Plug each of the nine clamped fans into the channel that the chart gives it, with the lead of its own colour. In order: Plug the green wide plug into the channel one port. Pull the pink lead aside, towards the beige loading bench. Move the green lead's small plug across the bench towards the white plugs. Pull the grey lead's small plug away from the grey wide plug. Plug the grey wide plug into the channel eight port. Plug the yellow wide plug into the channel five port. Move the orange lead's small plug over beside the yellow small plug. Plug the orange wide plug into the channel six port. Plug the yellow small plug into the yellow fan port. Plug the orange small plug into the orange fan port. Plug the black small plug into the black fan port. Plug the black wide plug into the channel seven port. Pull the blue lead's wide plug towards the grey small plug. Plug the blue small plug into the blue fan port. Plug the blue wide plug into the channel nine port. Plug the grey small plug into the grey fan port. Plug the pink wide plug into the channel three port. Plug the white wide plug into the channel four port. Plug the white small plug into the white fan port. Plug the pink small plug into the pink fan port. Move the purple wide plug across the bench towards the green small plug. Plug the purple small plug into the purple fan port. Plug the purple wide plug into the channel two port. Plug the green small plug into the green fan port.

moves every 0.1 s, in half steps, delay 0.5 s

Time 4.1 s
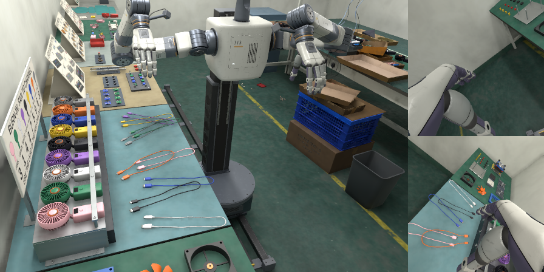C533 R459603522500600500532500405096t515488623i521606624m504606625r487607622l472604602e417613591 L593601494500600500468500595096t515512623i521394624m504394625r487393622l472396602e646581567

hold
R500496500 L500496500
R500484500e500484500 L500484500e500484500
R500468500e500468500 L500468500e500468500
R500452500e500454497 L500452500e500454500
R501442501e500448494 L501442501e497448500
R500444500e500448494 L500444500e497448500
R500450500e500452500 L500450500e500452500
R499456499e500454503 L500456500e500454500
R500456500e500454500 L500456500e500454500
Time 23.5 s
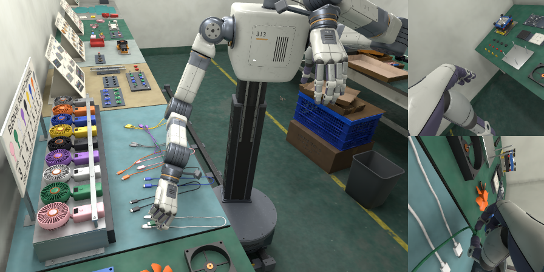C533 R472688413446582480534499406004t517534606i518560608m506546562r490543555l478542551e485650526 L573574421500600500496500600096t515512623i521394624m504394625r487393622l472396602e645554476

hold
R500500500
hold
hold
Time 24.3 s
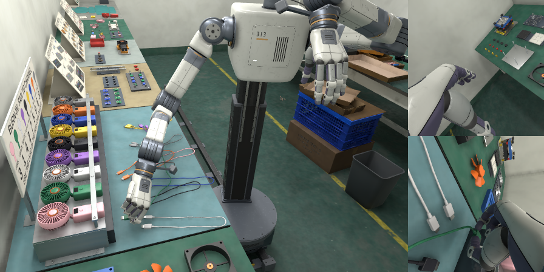C533 R454687417446582479534499406004t517533606i518560608m506545563r490543555l478542551e472645530 L573574421500600500496500600096t515512623i521394624m504394625r487393622l472396602e645554476

R491520496
hold
R500500500
R500500500
hold
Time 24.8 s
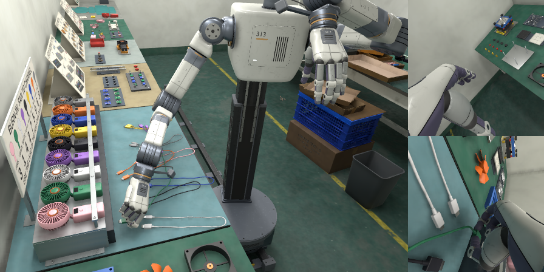C533 R452691416445581480533500406004t517533606i518560608m506545563r490543555l478542551e473645529 L573574421500600500496500600096t515512623i521394624m504394625r487393622l472396602e645554476

R496500498498500499500
R493500497496500498500
R490500498495502498500
R490500498
R492500499
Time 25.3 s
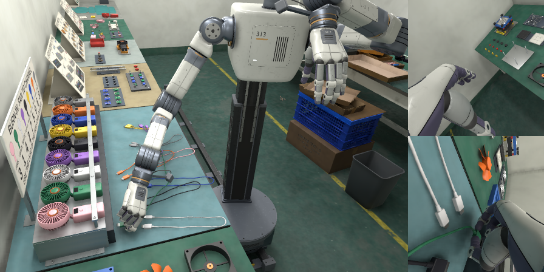C533 R450694416445581480533499406004t517533606i518560608m506545563r490543555l478542551e474645528 L573574421500600500496500600096t515512623i521394624m504394625r487393622l472396602e645554476

R493500497
R493500497
R490500498
R487500499t501511495i502489494r500500501
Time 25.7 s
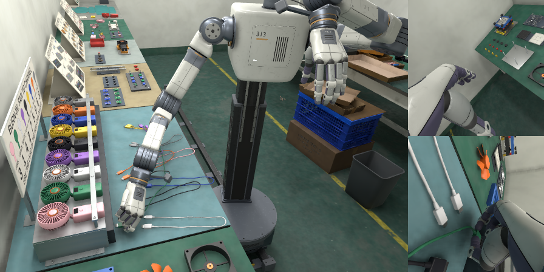C533 R449694415446581478532496405004t517533606i518560608m506545563r490543555l478542551e473645528 L573574421500600500496500600096t515512623i521394624m504394625r487393622l472396602e645554476

R486502498t501513494i502487493
R486502498t501515492i503486491
Rt501517491i503484490
Rt501519490i504483489
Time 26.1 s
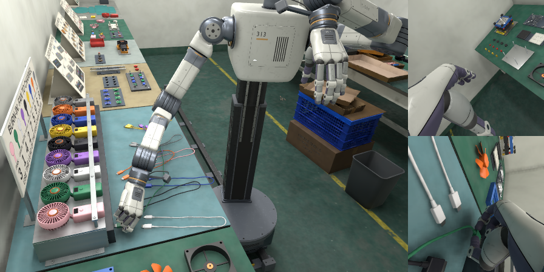C533 R448694415446581478532496405004t517533606i518560608m506545563r490543555l478542551e473644528 L573574421500600500496500600096t515512623i521394624m504394625r487393622l472396602e645554476

R489502500t501520489i503482488
hold
hold
R496500500
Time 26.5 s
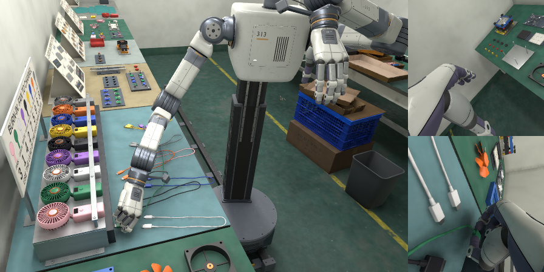C533 R447694414446581478532496405004t518533606i518560608m506545563r490543556l478542551e472644528 L574574421500600500496500600096t515512623i521394624m504394625r487393622l472396602e645554476

R501500503
R505500502
R509500504500500500500
R511500505t501516492i503485491r499500499
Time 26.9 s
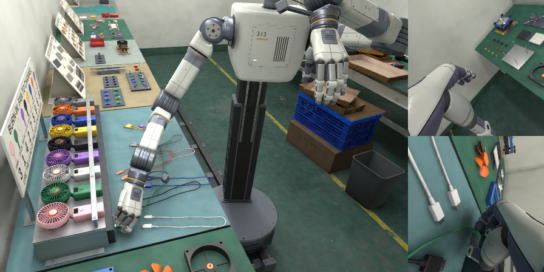C533 R447694414446581478532496405004t518533606i518560608m506545563r490543556l478542551e472644528 L573574421500600500496500600096t515512623i521394624m504394625r487393622l472396602e645554476

R513500506t501511494i503489493m500501499r499501499l500500499
Rt500509496i501491495
hold
R501500498l501500501
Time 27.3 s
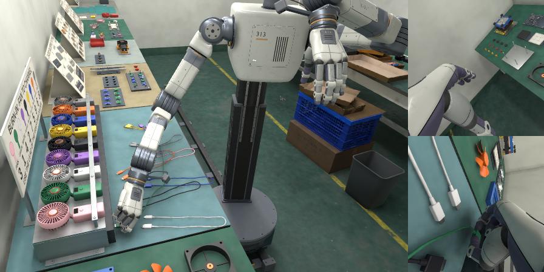C533 R447694415445581478532496405004t517533606i518560608m506545563r490543556l478542551e473644528 L573574420500600500496500600096t515512623i521394624m504394625r487393622l472396602e644554476

hold
hold
hold
R498500499502502501500
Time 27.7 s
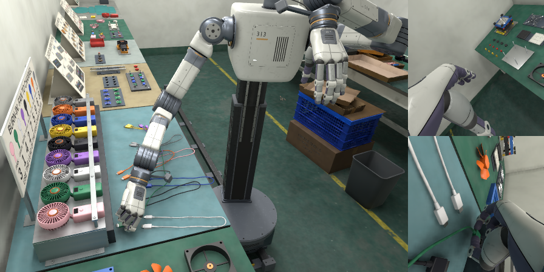C533 R449694415445581478532496405004t517534606i519560608m506546562r489544555l478542550e473645529 L573574421500600500496500600096t515512623i521394624m504394625r487393622l472396602e644554476

R497500497504506502500
R495500496
R493500497
R492500499
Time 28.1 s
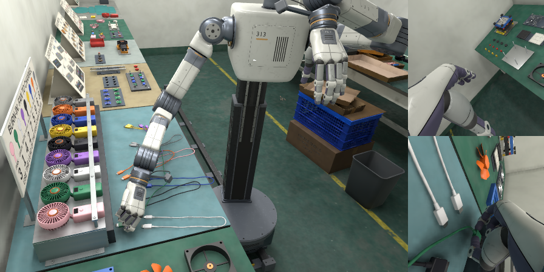C533 R449694415445581478532496405004t517533606i518560608m506546562r489544555l478542551e473645529 L573574421500600500496500600096t515512623i521394624m504394625r487393622l472396602e645554476

R492500499
R490500498
R487502499t501510495i502490494m500499501r500499500
R486502498t502512494i503488493
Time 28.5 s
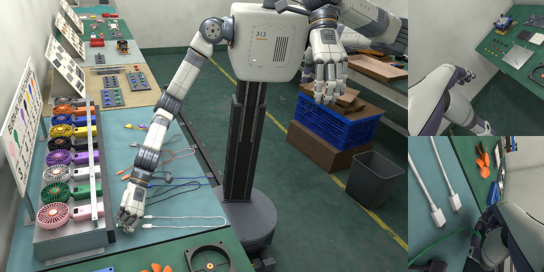C533 R449694415444581481530498405004t517533606i518560608m506546562r489544555l478542551e475645527 L573574421500600500496500600096t515512623i521394624m504394625r487393622l472396602e645554476

R484502497t502514493i503486492
Rt501516492i502485491
Rt501518490i501484490
Rt501520489i500483489
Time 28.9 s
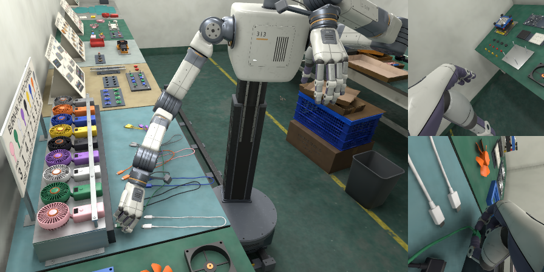C533 R448694415445581481530498405004t517533606i518560608m506546562r489544556l478542551e474645527 L573574421500600500496500600096t515512623i521394624m504394625r487393622l472396602e645554476

Ri501482489
hold
R489500500
R487500499
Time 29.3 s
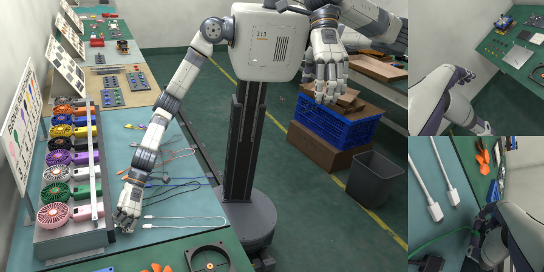C533 R447694415444581481530498405003t519533606i522559607m506545563r490543556l478542551e473644527 L573573421500600500496500600096t515512623i521394624m504394625r487393622l472396602e645554476

R485502500
R483502499
R480502500
R480502500500496500500
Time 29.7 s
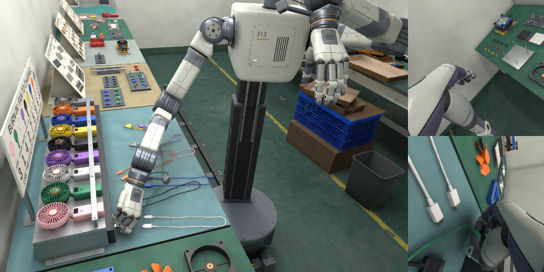C533 R447694414444581481530498405004t518533606i519560608m506545563r490543556l478542551e473644527 L573574421500600500496500600096t515512623i521394624m504394625r487393622l472396602e645554476

R479502504500488500500
R480502502
R479500498499504502500
R481502494500516500500
